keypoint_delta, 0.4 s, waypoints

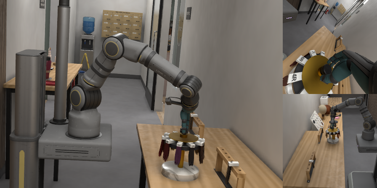R 201 407 1425, 1 100 -1, 17 0 99, 39, tips 13 13 105, 18 66 106, 3 65 105. Base. Camera 594, 2 19 98, 100 -8 0

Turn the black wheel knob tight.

R501501498550499518444499484t500500500i500500500m500500500 B500500500
